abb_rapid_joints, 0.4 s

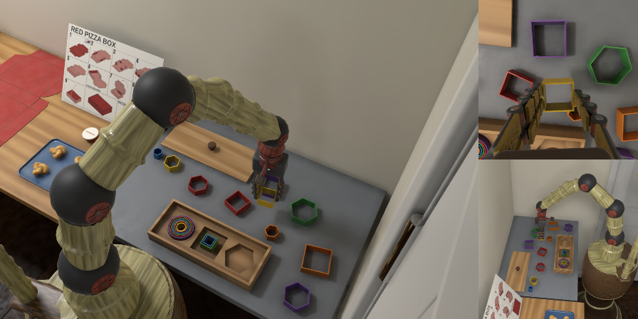R joints 29 12 36 93 0 39 -29, 503 -266 111, 0 -1 -100, 0 -100 1, 49. Torso joints 266. Base. Camera -272 -452 1253, 59 21 -78, 34 -94 0
MoveAbsJ [29.4,12.5,35.5,92.7,-0.3,38.7,-29.3], vmax, fine, tool0;
g_MoveTo 49.0;
Set_torso [265.6];
Set_base [0.0,0.0,0.0];

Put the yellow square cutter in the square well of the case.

MoveAbsJ [28.1,0.2,39.8,107.3,0.1,32.3,-23.2], vmax, fine, tool0;
g_MoveTo 44.3;
